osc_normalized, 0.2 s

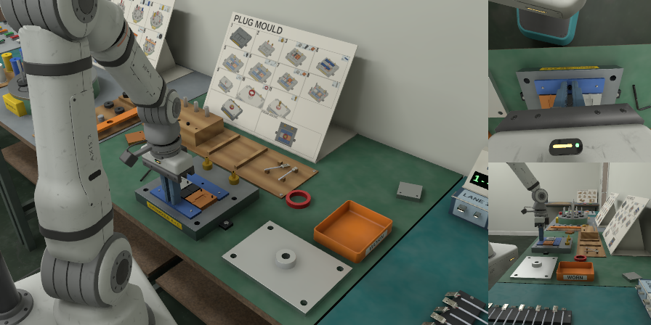R 297 213 47, 0 0 -100, -29 96 0, 9. Camera -23 -626 729, 43 71 -56, 84 -54 -4

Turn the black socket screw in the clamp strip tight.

[0.000, 0.006, 0.000, -0.001, 0.000, -0.364, 1.00]
